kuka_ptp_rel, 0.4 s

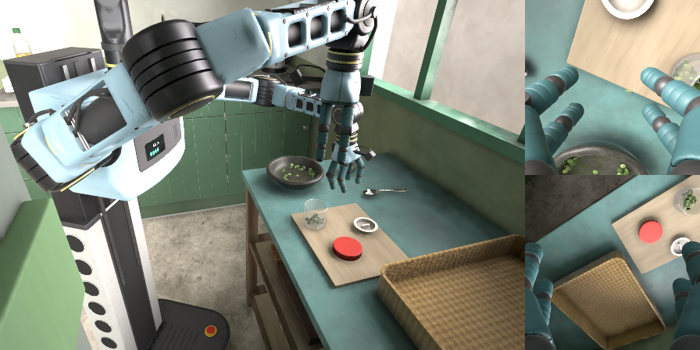R joints 124 10 -102 65 123 -99 -36, 499 -27 387, 0 0 -100, 0 100 0, 112, tips 19 -66 131, 19 66 131, -19 66 131, -19 -66 131. L joints 71 50 -73 86 74 -85 88, 558 280 124, 13 0 -99, -59 -80 -7, 51, tips 19 31 131, 19 -36 131, -19 -35 131, -19 36 132. Torso joints 690. Base. Camera 493 -607 633, -19 85 -50, 97 23 2

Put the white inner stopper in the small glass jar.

L: PTP_REL {A1 -0.36, A2 -2.65, A3 0.75, A4 -0.61, A5 -4.45, A6 2.08, A7 13.15}
L: GRIP(20.6)
L: SET_thumb({thumb_x 0.0, thumb_y -8.2, thumb_z -0.1})
L: SET_index({index_x 0.0, index_y 13.4, index_z 0.1})
L: SET_middle({middle_x 0.0, middle_y 12.2, middle_z 0.1})
L: SET_ring({ring_x 0.0, ring_y -13.4, ring_z 0.1})
